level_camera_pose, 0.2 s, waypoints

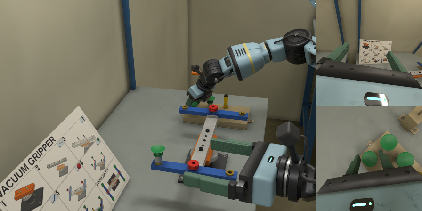R 104 753 1367, -35 86 38, 73 0 68, 54. L 60 388 506, -89 8 45, 46 9 88, 110. Base. Camera 825, -2 48 88, 100 5 0
R526688592465586538573500568054 L515597377411508545546509588110 B500500500

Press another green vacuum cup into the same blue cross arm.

R526689592465586538574500568054
